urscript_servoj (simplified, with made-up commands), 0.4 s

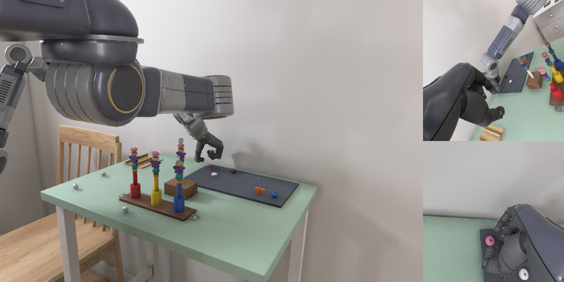R joints -1 81 -103 41 55 -58 90, 709 -26 28, 10 15 -98, 88 -48 2, 17, tips 17 25 106, 17 69 107, 7 44 74, -10 41 66, -21 39 59. L joints 57 40 -28 121 86 -98 -23, 399 185 242, 25 -36 -90, -51 74 -44, 14, tips 15 -27 125, 15 -68 126, 6 -44 74, -10 -40 66, -22 -39 60. Torso joints 531. Base. Camera -215 -558 391, 84 47 -26, 49 -87 2
right: servoj([-0.0175, 1.4136, -1.7955, 0.7079, 0.9569, -1.0122, 1.5778])
right: rq_move(210)
right: set_thumb([0.017, 0.025, 0.106])
right: set_index([0.017, 0.069, 0.107])
right: set_middle([0.007, 0.044, 0.074])
right: set_ring([-0.010, 0.041, 0.066])
right: set_little([-0.021, 0.039, 0.059])
left: servoj([1.0015, 0.6925, -0.4963, 2.1126, 1.5039, -1.7182, -0.4091])
left: rq_move(218)
left: set_thumb([0.015, -0.027, 0.125])
left: set_index([0.015, -0.068, 0.126])
left: set_middle([0.006, -0.044, 0.074])
left: set_ring([-0.010, -0.040, 0.066])
left: set_little([-0.022, -0.039, 0.060])
set_torso([0.531])
set_base([0.000, 0.000, 0.0000])

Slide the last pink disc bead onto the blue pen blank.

right: servoj([-0.0275, 1.3902, -1.7959, 0.6732, 0.9462, -0.9859, 1.5705])
right: set_ring([-0.010, 0.041, 0.065])
right: set_little([-0.021, 0.039, 0.058])
left: servoj([1.0007, 0.6931, -0.4967, 2.1117, 1.5035, -1.7176, -0.4086])
left: set_index([0.015, -0.067, 0.125])
left: set_middle([0.006, -0.043, 0.074])
left: set_little([-0.021, -0.039, 0.060])
